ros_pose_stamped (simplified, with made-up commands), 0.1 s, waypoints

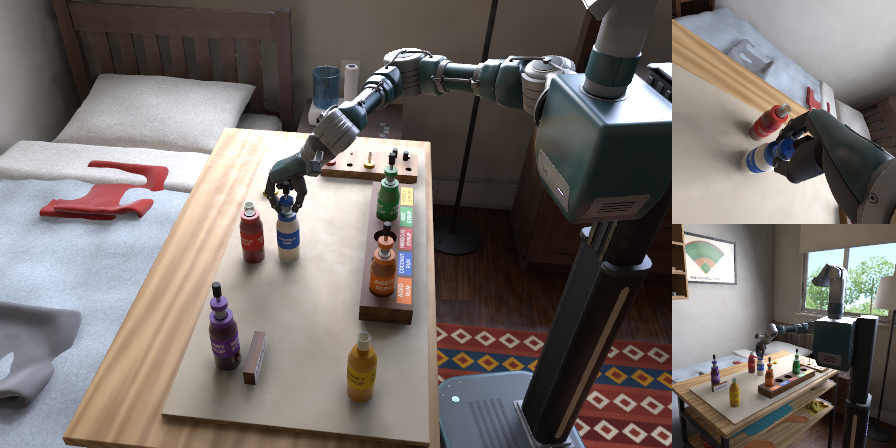R 597 -176 159, 0 0 -100, 93 -36 0, 18, tips 15 31 124, 24 64 125, 6 65 125, -10 40 66, -21 39 59. Base. Camera 630 845 934, -11 -77 -63, -99 13 2
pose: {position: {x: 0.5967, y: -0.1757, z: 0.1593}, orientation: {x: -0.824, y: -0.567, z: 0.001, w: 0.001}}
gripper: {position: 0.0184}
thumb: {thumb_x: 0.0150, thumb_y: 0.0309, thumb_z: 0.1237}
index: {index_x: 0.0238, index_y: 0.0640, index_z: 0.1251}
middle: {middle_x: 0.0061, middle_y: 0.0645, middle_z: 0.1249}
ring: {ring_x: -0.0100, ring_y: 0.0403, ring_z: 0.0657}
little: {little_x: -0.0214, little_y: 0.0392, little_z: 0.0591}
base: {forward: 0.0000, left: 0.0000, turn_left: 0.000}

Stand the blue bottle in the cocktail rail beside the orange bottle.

pose: {position: {x: 0.5968, y: -0.1759, z: 0.1598}, orientation: {x: -0.826, y: -0.563, z: -0.001, w: 0.000}}
gripper: {position: 0.0006}
thumb: {thumb_x: 0.0171, thumb_y: 0.0492, thumb_z: 0.1186}
index: {index_x: 0.0224, index_y: 0.0534, index_z: 0.1222}
middle: {middle_x: 0.0062, middle_y: 0.0552, middle_z: 0.1216}
ring: {ring_x: -0.0100, ring_y: 0.0403, ring_z: 0.0614}
little: {little_x: -0.0202, little_y: 0.0402, little_z: 0.0550}
base: {forward: -0.0001, left: -0.0003, turn_left: 0.000}
